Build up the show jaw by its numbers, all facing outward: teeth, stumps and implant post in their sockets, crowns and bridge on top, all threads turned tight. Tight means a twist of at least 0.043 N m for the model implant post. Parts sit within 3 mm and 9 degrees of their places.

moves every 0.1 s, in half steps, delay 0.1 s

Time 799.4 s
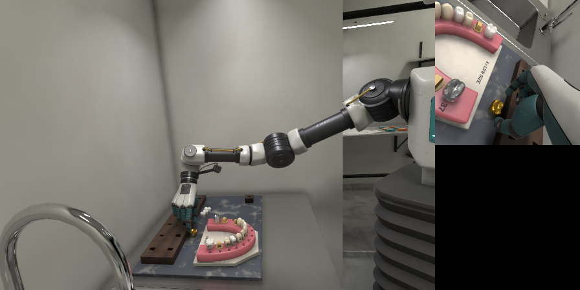C511 R469608456500600500477500403027t515518624i515576625m507544574r490540566l478539559e550553468

R508494499
hold
hold
hold
R504508498500506502500t500502500i500498500
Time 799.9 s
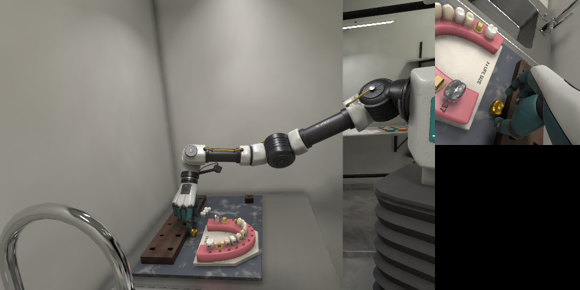C511 R469608456500600500477500403027t515518624i515576625m507544574r490540566l478539559e550553469

R502520496500512502500t501507499i501493499m500500499r500500499l501500499
R504524496500510500500t500503500i500497500m499500500r500499500l501500500
R504520498500506500500t501508499i501492499m500500499r500500498l500501499
R504514498t500501500i500499500m500500501r499500500l500500501
R504510498t500498500i499502500
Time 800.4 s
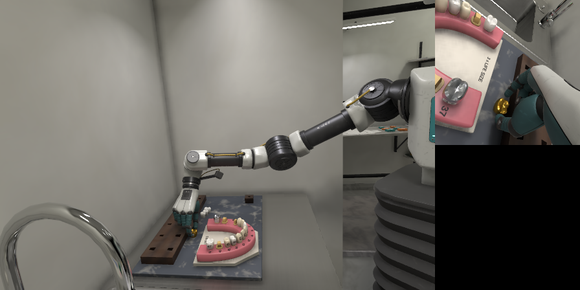C511 R469613456500600500470500405018t515524624i516570625m506544573r490540565l479539559e551555469

R504504498r500500501
hold
hold
Rt500504500i500496500
hold
hold
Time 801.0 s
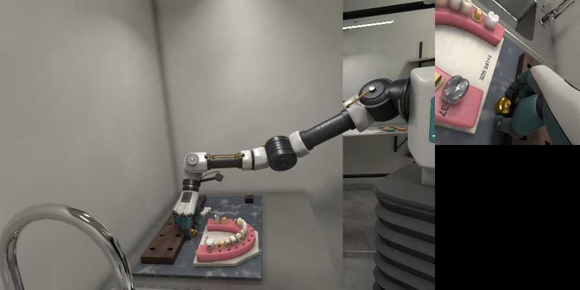C511 R468615456500600500470500405022t515521624i515573625m506544574r490540566l479539560e551555468

Rt500503500i500496500
Rt500503500i500496500
hold
Rt500503500i500496500
Rt500499500i500501500
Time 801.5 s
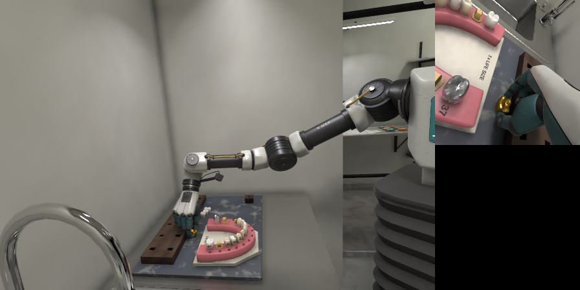C511 R468615456500600500470500405014t515526624i515566625m506544574r490540566l479539560e551555468

Rt500504499i501495499m500500499r500500499l500500499
Rt501511497i502489497m500500497r500500497l501500497
R506492497t501515496i502485495
R506472497500498500500i502487496m500500497r500500497
R510450495500494500500i501486496m500500497r500500497l501500497
R519436476500486500500t501515496i501487496m500500497
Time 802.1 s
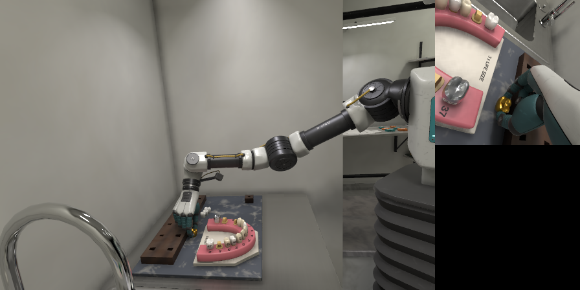C511 R469613456500600500471500404012t515527624i516564625m507544571r490540563l479539557e551555469

R537436450500482500500m500500497r500500497
R550446426500480500500m500500497r500500497l500500498
R559460413500478500500
R560470409500478500500i502487496m500500497r500501497l500501498
R558474409500478500500
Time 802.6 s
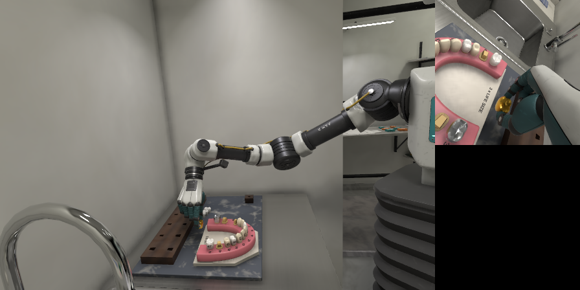C511 R477600442500600501486500401012t515527624i515564625m507544567r491540559l479539554e557558476

R559478413498480498500m500500497l500501499
R554482420498482498500
R540494439500486498500m500501498r499501499l500501499
R524506461500490500500
R512506483
